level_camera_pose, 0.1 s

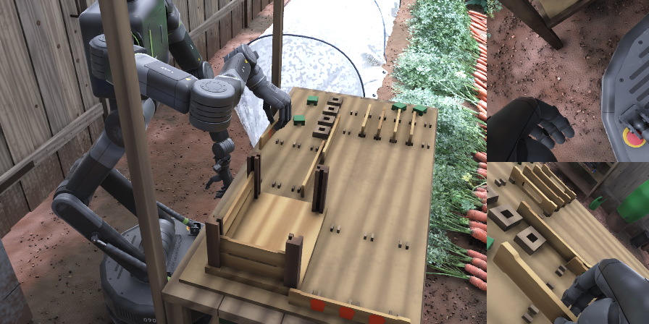R 93 714 1224, 0 100 0, 98 0 -20, 3, tips 15 37 124, 20 57 125, 3 53 125, -12 51 121, -28 53 109. L -140 1262 1588, -64 76 11, -75 -65 15, 42, tips 15 -18 125, 21 -75 125, 4 -75 125, -12 -76 122, -27 -78 109. Base. Camera 1672, -1 57 82, 100 1 0
R523679556500600500598500480003t500500500i500500500m500500500r500500500l500500500 L465815647436576511425435515042t500500500i500500500m500500500r500500500l500500500 B500500500

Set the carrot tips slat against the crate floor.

R525675543501600499598499481000t501511496i500494498m501495497 Lt500500499
